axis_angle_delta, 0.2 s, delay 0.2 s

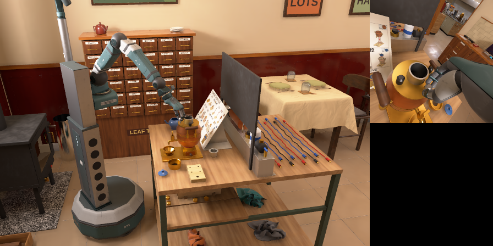R 273 -597 248, 21 0 -98, 3 -100 0, 12, tips 15 33 124, 21 60 125, 4 60 125. Base. Camera -712 -1845 974, 57 70 -43, 77 -64 -1

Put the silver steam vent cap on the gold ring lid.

position: -0.1 0.0 -1.0; gripper: 0.0; thumb: 0.1 0.6 -0.2; index: 0.0 -0.6 -0.1; middle: 0.0 -0.1 -0.1
base: 0.0 0.0 0.0
